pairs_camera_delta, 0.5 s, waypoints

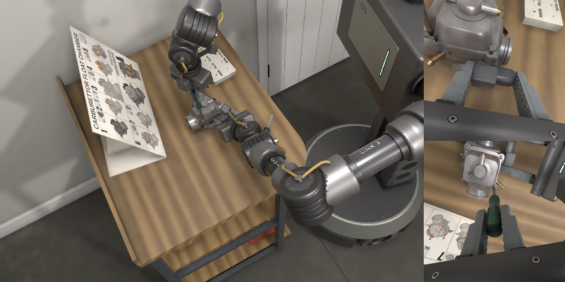R -45 -131 1238, 12 49 86, 82 45 -37, 18. L 43 -74 1373, -32 -32 89, 87 -47 15, 50. Base. Camera 1989, -12 -49 -86

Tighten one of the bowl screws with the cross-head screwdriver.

R: position x=-1 y=-1 z=-2 rotation rx=+0.5 ry=+2.2 rz=+3.8 grip=-16 | L: position x=+0 y=+0 z=+0 rotation rx=+0.0 ry=-0.1 rz=+0.0 grip=-9
